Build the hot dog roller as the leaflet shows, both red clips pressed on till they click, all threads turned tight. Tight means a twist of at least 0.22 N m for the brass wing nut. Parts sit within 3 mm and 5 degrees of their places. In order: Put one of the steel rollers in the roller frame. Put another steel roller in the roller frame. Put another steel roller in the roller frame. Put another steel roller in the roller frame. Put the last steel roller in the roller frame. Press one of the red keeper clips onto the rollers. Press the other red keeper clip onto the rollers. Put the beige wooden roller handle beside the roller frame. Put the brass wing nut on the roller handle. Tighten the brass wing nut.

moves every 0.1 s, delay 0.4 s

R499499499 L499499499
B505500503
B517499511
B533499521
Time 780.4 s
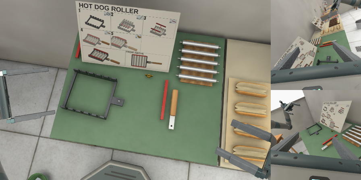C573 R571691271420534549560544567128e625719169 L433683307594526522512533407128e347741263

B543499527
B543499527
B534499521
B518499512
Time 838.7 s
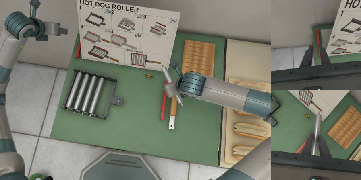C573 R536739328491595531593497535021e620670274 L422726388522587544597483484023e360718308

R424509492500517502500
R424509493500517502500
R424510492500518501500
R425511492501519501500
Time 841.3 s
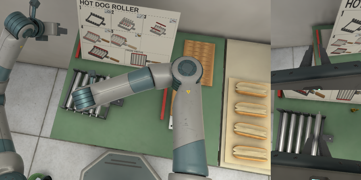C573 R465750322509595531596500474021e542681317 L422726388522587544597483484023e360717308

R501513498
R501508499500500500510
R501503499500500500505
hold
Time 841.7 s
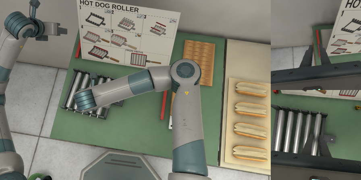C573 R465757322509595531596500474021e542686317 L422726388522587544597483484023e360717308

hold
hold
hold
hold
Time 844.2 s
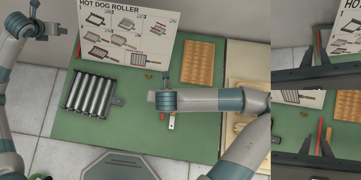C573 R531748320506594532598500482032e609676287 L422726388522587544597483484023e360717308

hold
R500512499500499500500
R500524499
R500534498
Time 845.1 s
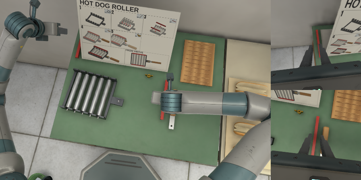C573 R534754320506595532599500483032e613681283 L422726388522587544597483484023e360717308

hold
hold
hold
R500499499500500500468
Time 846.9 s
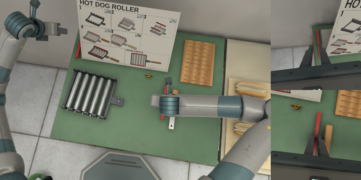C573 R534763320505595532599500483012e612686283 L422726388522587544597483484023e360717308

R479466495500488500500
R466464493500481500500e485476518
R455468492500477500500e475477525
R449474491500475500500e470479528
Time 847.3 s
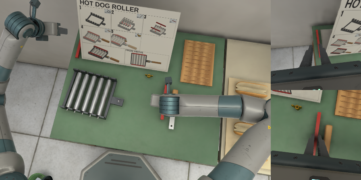C573 R533761319505594532599500483012e612686283 L422726388522587544597483484023e360717308

R445479490500474500500
R443483489500474500500
R442487489500474500500
R442489489500474500500e461493528
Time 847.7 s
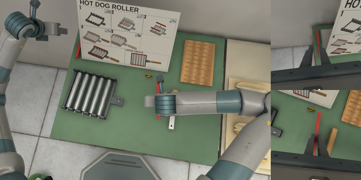C573 R523751318499594533600500502012e609679287 L422726388522587544597483484023e360718308

R442491489500473501500e460494526
R441492489500473501500e459494524
R442494488500473501500e458497523
R441495488500474501500e457497521
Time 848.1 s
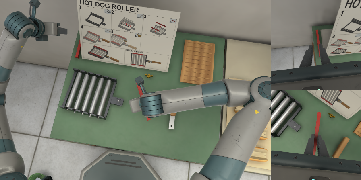C573 R506746315491595531595499530012e598675297 L422726388522587544597483484023e360717308

R442497488500474501500
R442499487500474501500
R442499487500474501500
R442501487500474501500
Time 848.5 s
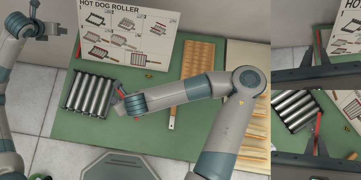C573 R487744313482595527583499556012e584673305 L422726388522587544597483484023e360717308

R443502487500474500500e453502514
R443505487500473500500e453502512
R444507488500474501500
R448511488500476501500
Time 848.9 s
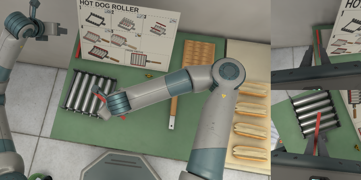C573 R469744310475595521565500576012e570672312 L422726388522587544597483484023e360717308

R455514490500480501500
R469512492
R483507495501493501500
hold
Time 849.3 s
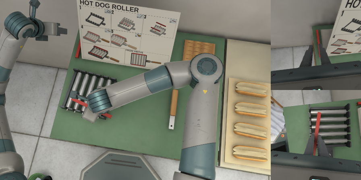C573 R451745306471595513540500591012e555673316 L422726388522587544597483484023e360717308

hold
hold
hold
R501503499
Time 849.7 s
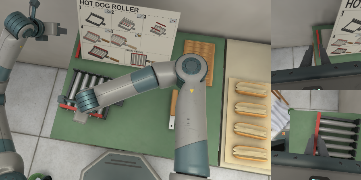C573 R441749304469595509527500596012e545676317 L422726388522587544597483484023e360717308

R501507499
R501511499
R501512499
R501513499500500500500
R500513499
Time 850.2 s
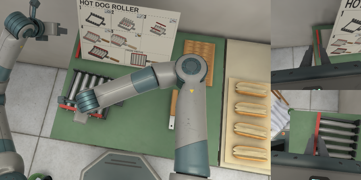C573 R441749304468594509526500596012e544677317 L422726388522587544597483484023e360717308

R500513499
R500511499
R500513499
R500515499
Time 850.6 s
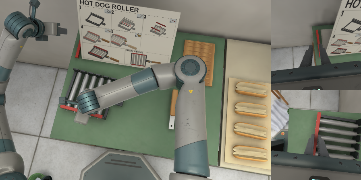C573 R441753304468594509526500596012e544680317 L422726388522587544597483484023e360717308

R499515499
hold
R500509499e497502500
R501502499
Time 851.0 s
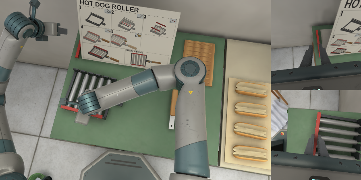C573 R441755304468594509527500596012e545681317 L422726387522587544597483484023e360717308

R501498498
R501495498499500499512
hold
R501494499
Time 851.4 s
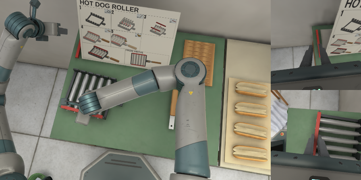C573 R441756305467594509526500596013e545682317 L422726388522587544597483484023e360718308

hold
hold
R501499499
hold
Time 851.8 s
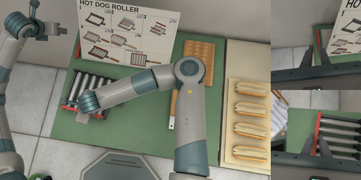C573 R441755304468594508526500596025e544681317 L422727388522587544597483484023e360718308

hold
hold
hold
R502499498
hold
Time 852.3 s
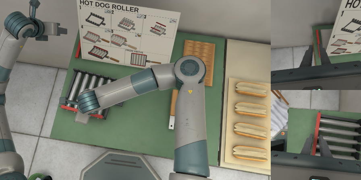C573 R441754304468595508526500596025e544680317 L422726388522587544597483484023e360717308

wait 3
R501493499 L506511504500500499500
R504485498 L510525509499500499500
R519476498 L516540516498501498500
R537471498 L518548519498501498500
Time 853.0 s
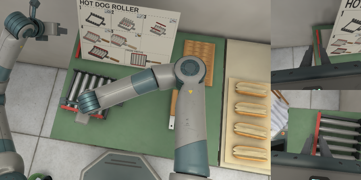C573 R441754304468595508526500596025e545680317 L422726388522587544597483484023e360717308

R556472499e557479490 L519548519
R568476500e571480485 L517541516499500498500
R574481502500502500500 L512527511
R576485503499504500500
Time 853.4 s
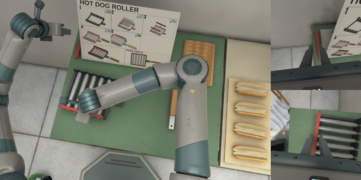C573 R444750304468595508526500596025e546678317 L425734391524587543597481484023e362720308

R577488505500509500500
R578490507500512500500e580492461 L501501499501500500500
R578491509500515500500
R578492509500516500500
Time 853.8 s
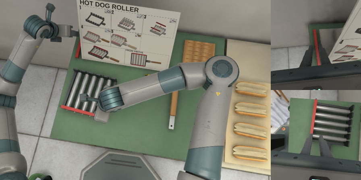C573 R464743304468594509527500596025e565671313 L430747396526588541596479484023e367725307

R578491510500517499500
R579492509500517499500e566495443 L500498499
R579493508500517499500e564494438
R579493507500517500500
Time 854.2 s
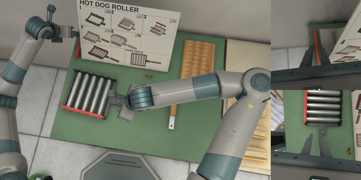C573 R488740307469594513539500592025e590669302 L430748396526587542596479484023e367727307

R579494505500517500500
R579493503500517500500
R579493500500517499500
R578493497500517499500e539500425
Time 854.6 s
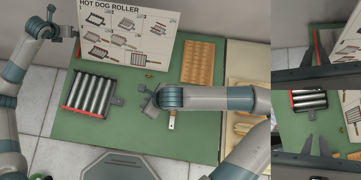C573 R512737309472594518555500583025e612668284 L430747396526587542596479484023e367726307

R578493493500517499500
R577493490500517499500
R577493486500517499500
R576492481500517500500
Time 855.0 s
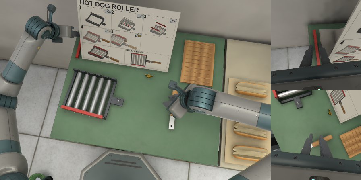C573 R536735310475594523569501572025e628668261 L430748396526587542596479484023e367726307

R575492477500517500500
R572491472500517500500
R565492470500516499500
R555492472500514499500
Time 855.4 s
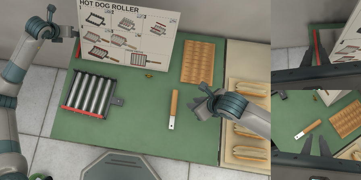C573 R560733307480594527581501559025e638669237 L430747396526587542596479484023e367726307

R536494480
R520497488500505499500
hold
hold
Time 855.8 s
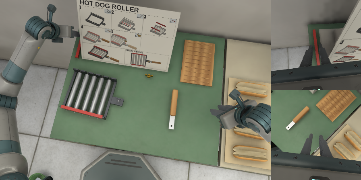C573 R582731299484594531590501543025e641672211 L430747396526587542596479484023e367726307

hold
hold
hold
hold
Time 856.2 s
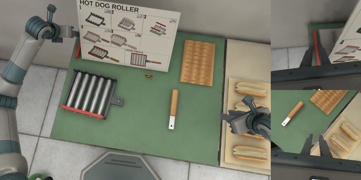C573 R589730295487594532593500538025e640673200 L430747396526587542596479484023e367726307

R498498500
R497498501
hold
hold
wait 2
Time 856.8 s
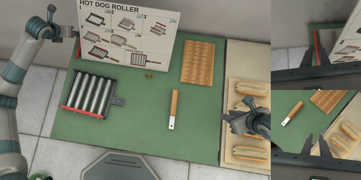C573 R590730295487594532593500538025e640673200 L430747396526587542596479484023e367726307

L501511499
L503523499
L505533499
R499499499 L505534499
L505528499
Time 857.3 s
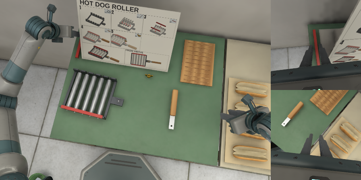C573 R589730295487594532593500538025e641673201 L430747396526587542596479484023e367726307

L503521498
L502513498
L501507499
hold
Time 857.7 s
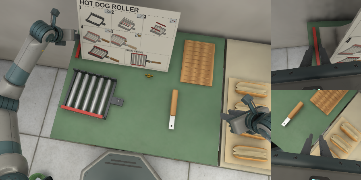C573 R589730295487594532593500538025e641673201 L432755396526587542596479484023e368730305

hold
hold
L499499499500500500477
hold
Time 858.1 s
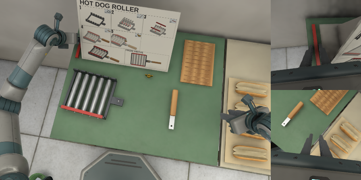C573 R589730295487594532593500538025e641673200 L433761396526587542596479484023e369732304

L499500499
L499500499
hold
hold
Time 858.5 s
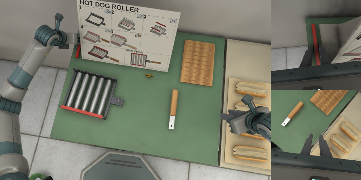C573 R589730295487594532593500538025e641673200 L433762396526587542596479484013e369732304

hold
L499493499e504500502
L498487498500501500500
L489478490500508501500
L479473481500515502500
L469472472500522502500
L466473467500525502500
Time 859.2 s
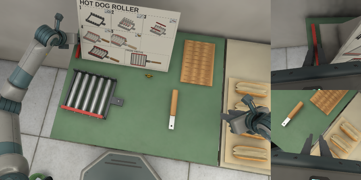C573 R589730295487594532593500538025e641673201 L433761396526587541597479484012e369732304

L466476465500526501500
L468479464501527501500
L472481464501526501500
L476483463502527502500
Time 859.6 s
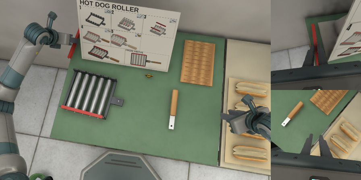C573 R589730295487594532593500538025e641673200 L427754391530588538593481470012e363729303

L482484464502526502500
L488486465502526501500
L495488467502526501500
L503490468502526501500
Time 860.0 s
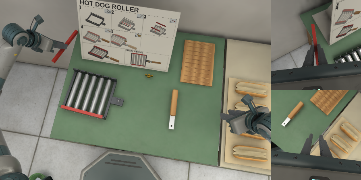C573 R589730295487594532593500538025e641673200 L417747380538588529582483445012e350723296

L511491470502526501500e500498501
L517493472502526500500
L524495474502526500500
L531497476502527500500
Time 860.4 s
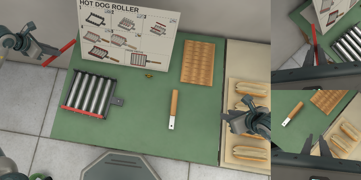C573 R589730295487594532593500538025e641673201 L414743370543588520563486424012e343719292

L538500477502527500500
L542502479502526501500
L546505481502526500500
L548507482502526501500
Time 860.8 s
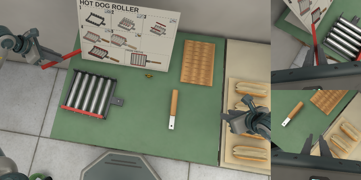C573 R589730295487594532593500538025e641672201 L419741361547588510540489409012e343719292

L550509484502526500500
L550511485502526501500e532500527
L547512487503526501500e532498526
L542512488503524501500e531497524
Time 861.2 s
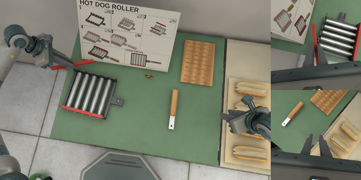C573 R589730295487594532593500538025e641672201 L432742355548588498513491401012e349720297

L529508491502517501500
L516504494501510500500
L506501497
hold
